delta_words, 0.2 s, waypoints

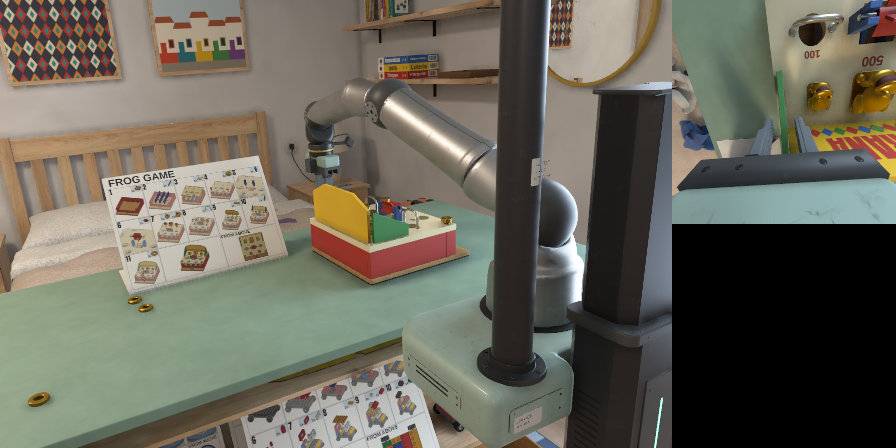R -53 350 1387, 0 100 0, 50 0 -87, 30. Base. Camera 502, -2 29 96, 100 7 0

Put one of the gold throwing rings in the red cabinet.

R up 7
